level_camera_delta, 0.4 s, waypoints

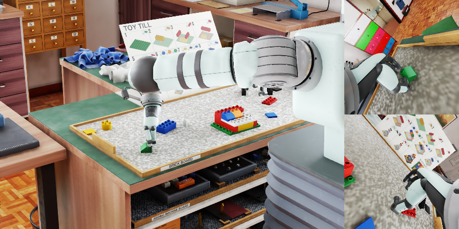R 283 659 1837, -5 100 5, -65 -7 76, 30, tips 13 10 91, 13 69 91, 5 37 62. L -58 699 1496, 0 100 0, -12 0 99, 12, tips 14 -21 90, 15 -55 91, 5 -36 60. Camera 723, 0 37 93, 100 -1 0

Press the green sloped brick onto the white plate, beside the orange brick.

R549511586498499497499t500500500i500499500m500500500 L500490500500499499488t500497499i501504499m500500495
